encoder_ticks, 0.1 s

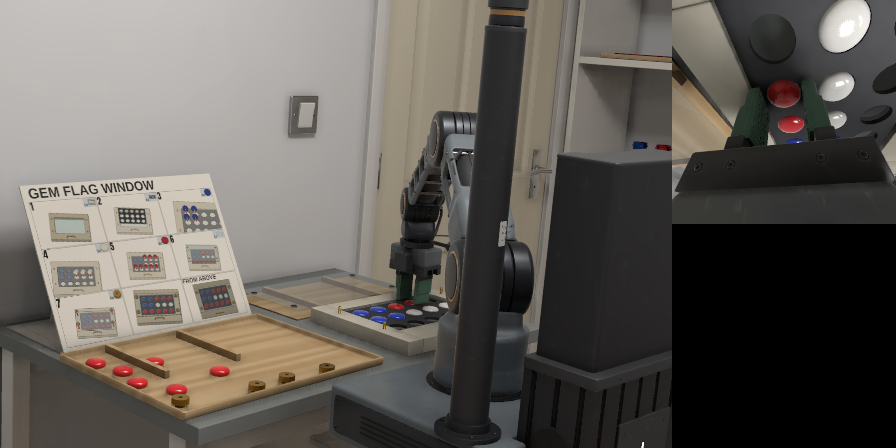R joints 36 49 76 0 55 52, 507 -328 42, 0 0 -100, -100 -3 0, 36. Torso joints 471. Base. Camera -876 1197 561, 72 -67 -18, -67 -74 7
2461,2602,2918,2046,2675,2639,36,471,0,0,2048

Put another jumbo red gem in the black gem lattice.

2448,2554,2954,2046,2687,2628,36,471,0,0,2048
